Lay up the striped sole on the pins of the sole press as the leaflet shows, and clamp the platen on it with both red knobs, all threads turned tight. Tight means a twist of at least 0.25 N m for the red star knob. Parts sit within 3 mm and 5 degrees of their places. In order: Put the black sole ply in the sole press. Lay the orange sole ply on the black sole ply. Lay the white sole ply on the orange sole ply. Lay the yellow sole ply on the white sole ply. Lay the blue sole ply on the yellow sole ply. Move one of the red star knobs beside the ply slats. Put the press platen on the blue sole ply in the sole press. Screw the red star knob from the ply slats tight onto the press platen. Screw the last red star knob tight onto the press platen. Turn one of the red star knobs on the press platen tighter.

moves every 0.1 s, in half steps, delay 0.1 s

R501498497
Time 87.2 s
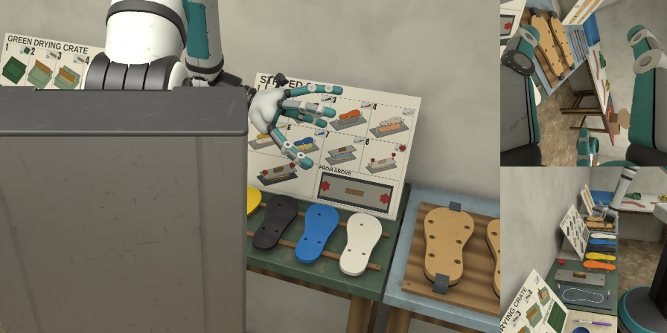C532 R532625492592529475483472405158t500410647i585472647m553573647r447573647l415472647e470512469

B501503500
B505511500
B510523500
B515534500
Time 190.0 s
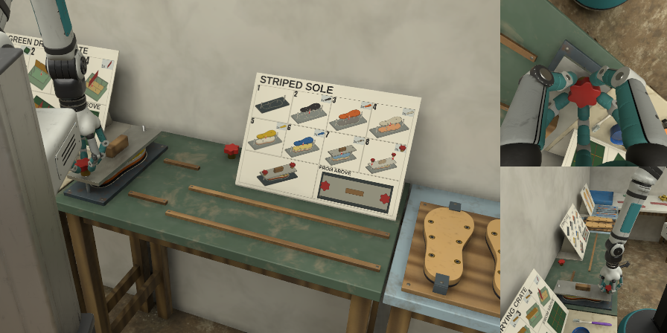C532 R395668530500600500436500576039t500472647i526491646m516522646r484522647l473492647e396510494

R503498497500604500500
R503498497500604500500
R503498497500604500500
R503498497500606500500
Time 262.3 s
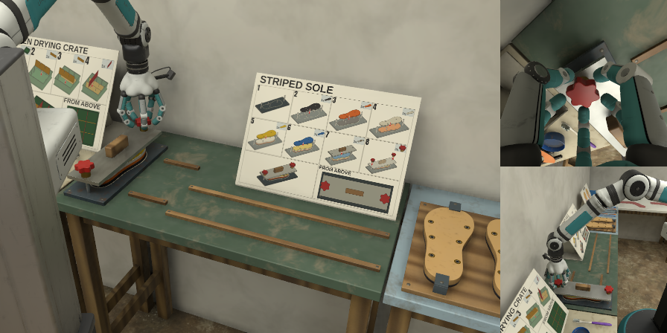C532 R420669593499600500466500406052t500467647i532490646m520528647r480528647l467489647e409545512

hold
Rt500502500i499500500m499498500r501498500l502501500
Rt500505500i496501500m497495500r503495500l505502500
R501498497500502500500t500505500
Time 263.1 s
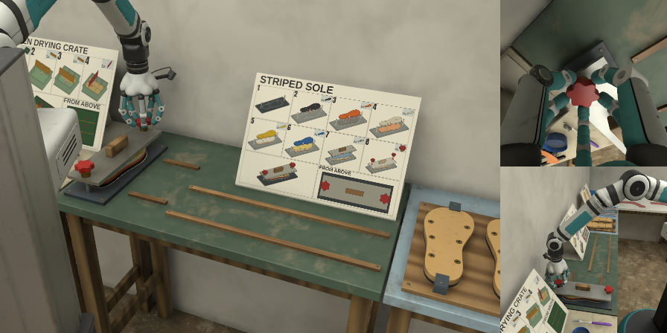C532 R420669593500600500459500409041t500470647i528491647m517523648r484522648l473491647e409545512

R501498497500558500500t500508498i493502497m494493496r504494497l506502497
R501500497500586500500t500511496i489504494m492489494r506490494l511503494
R501498497500600500500i489504495l511503495
R501498497500602500500t500510496i488504495m492488494r507489494l512503495
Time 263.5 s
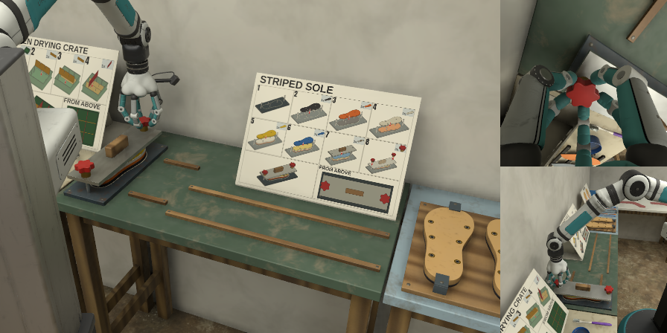C532 R420670593500600500412500453039t500472647i527491646m516522647r484522647l474492646e409545512

R501498497500602500500i489504495
R501498497500602500500
R501498497500604500500
R501498497500604500500
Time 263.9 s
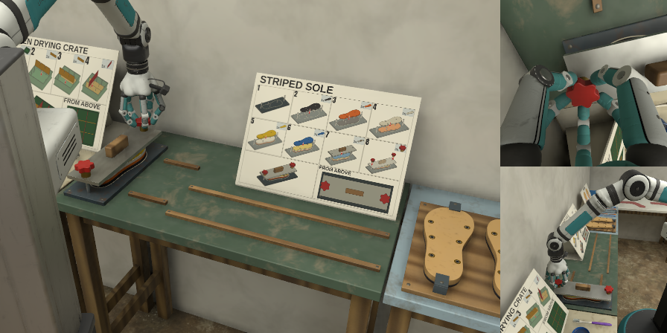C532 R420670593500600500402500518039t500472647i527491646m516522647r484522647l474492646e409545512

R501498497500602500500
R501498497500602500500
R503498497500602500500
R503498497498602501500
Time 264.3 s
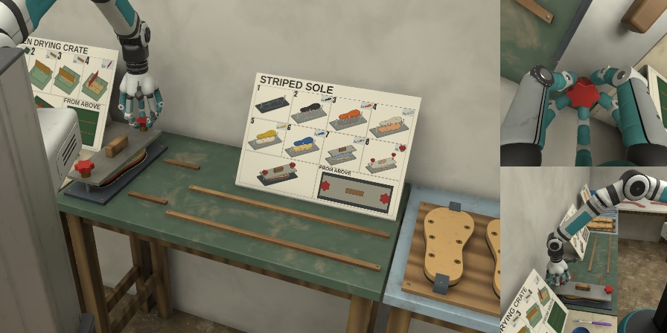C532 R420670593500600500441500581039t500472647i527491646m516522647r484522647l474492646e409545512

R503498497498602501500
R503498495500602500500
R501498496500602500500
R501498496500602500500
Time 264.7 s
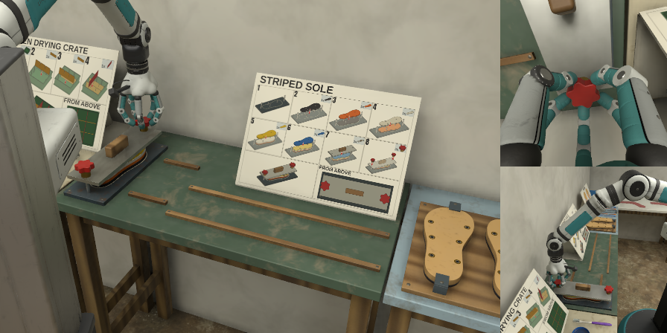C532 R420670593500600500513500599039t500472647i527491646m516522647r484522647l474492646e409545512

R503498495500604500500
R503498495500604500500
R501498496498602501500
R501498496498596501500m492488494l511501495
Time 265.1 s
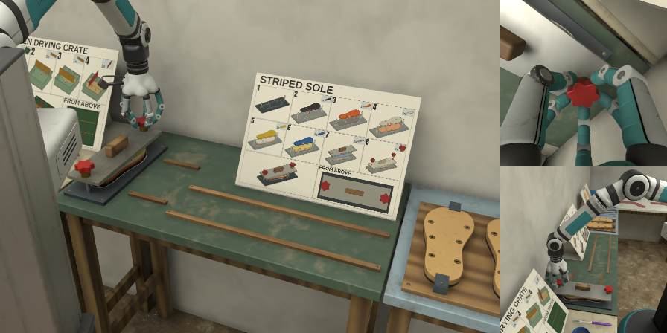C532 R420670593500600500578500563039t500472647i527491646m516522647r485522647l474492646e409545512

R501498496500572500500
R501498496500542500500
R501498496500518500500
R501498496500506500500
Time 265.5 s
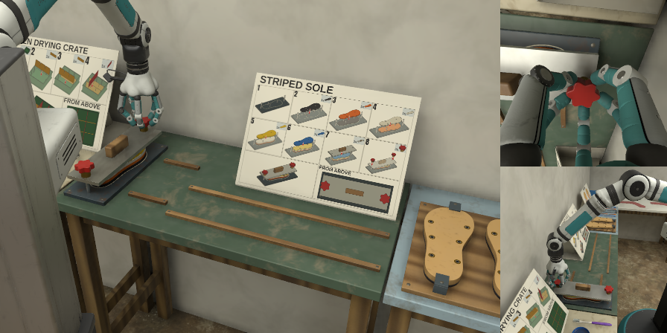C532 R420670593500600500595500530039t500472647i528491646m517522647r485522647l475492646e409545512

hold
hold
R501498496498498501500t500505498i494503497m496494497r503494497l505501498
R501498496498496501500t500501500i499500500m500499500r500499500l501500500
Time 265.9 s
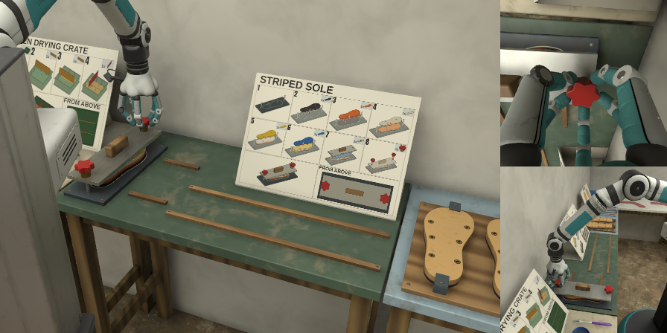C532 R420670593500600500595500530039t500472647i528491646m517522647r485522647l474492646e409545512

R501498496500494500500t500499500i501500500m500501500r500501500l499500500
R501498496500492500500r500501500
R501498496500484500500t500499500m500500499r499501500l499500500
R499498498500470500500t500499500i500499500m501500500l498499500
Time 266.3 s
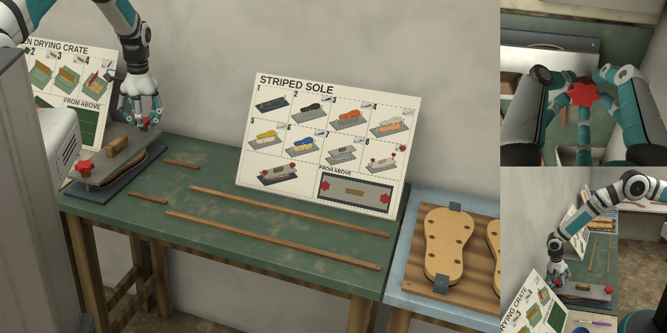C532 R420670593500600500593500536042t500471647i530491647m518524647r484523647l473492646e409545512

R499498498500442500500t500495500i504498500m503503500r497504500l495498500
R499498498500414500500i505498499m504504499
R499498498500400500500i503499500r497503500
R501498497500398500500m501501499l498499500
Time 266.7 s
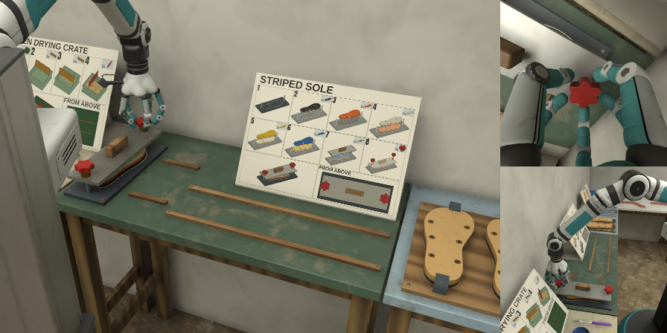C532 R420670592500600500559500581052t500466647i534489646m521528646r481527647l469490646e409545512

R501498497500398500500i499501500
R502498499501398502500m499499500
R500498500501398502500
R501498497500398500500i499500500
